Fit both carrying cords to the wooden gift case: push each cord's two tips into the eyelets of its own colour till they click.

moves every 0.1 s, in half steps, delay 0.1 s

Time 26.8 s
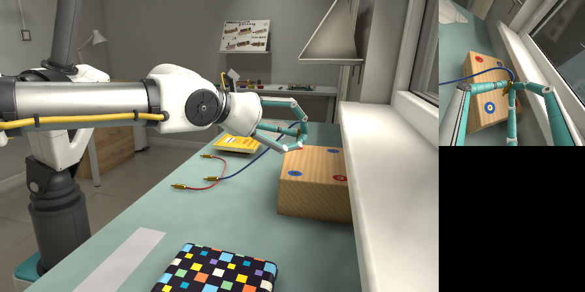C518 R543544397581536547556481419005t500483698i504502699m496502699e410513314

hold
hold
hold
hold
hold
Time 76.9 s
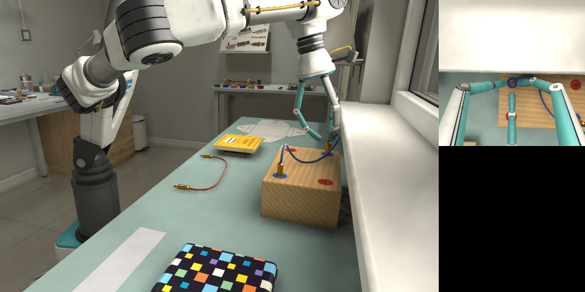C518 R566553426525597492427513433019t500483698i513508698m487508698e470494391

R504498500t500496502i506504503m494504503
Rt500497502
hold
hold
Ri501500500
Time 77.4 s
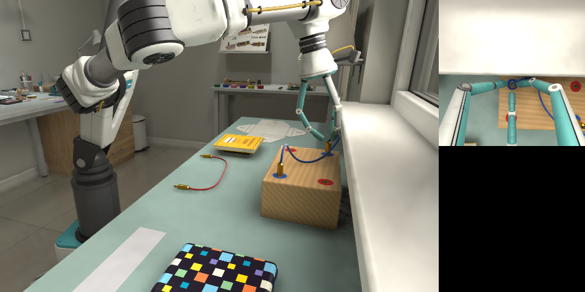C518 R567553426525597492427513433023t500482699i516509700m484509700e470494391

hold
Rt500508500i492495500m506496500
Ri490494499
Rt500509500i490494499
Rt500507499i493496498
hold
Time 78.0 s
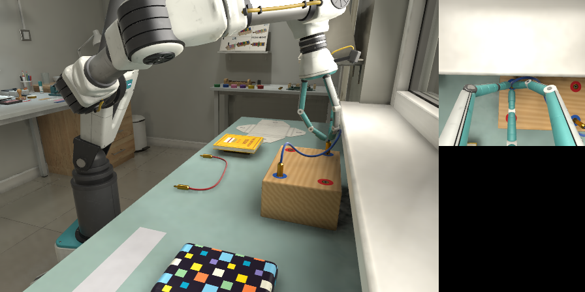C518 R567553426525597492427513433006t500491700i507504699m490505699e470494391

hold
hold
hold
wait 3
R498502501
R498508501
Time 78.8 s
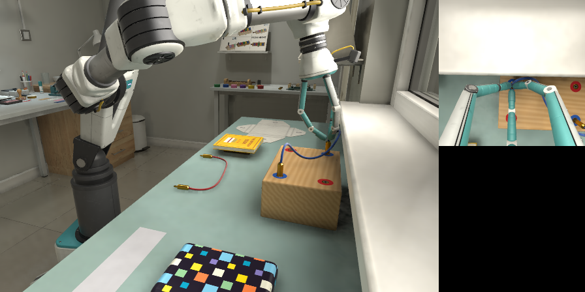C518 R568553426525597492427513433005t500492699i506505699m490505699e470494391

R498514501
R496516500
R496518500
R495518498
R497520499m500502501
